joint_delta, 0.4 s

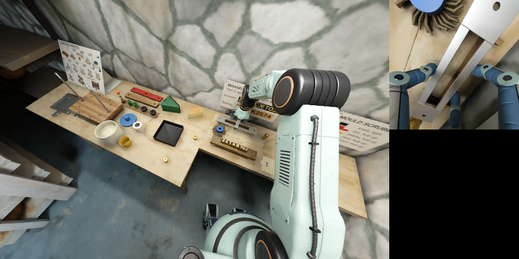R joints -3 46 83 0 42 19, 565 31 36, 1 0 -100, 96 -27 1, 60, tips 0 -40 147, 32 21 145, -29 20 145. Torso joints 281. Base. Camera 42 221 717, 53 9 -84, 16 -99 0

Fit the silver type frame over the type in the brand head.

R485401599486480525485t500518495i498488498m505485497 B500500500
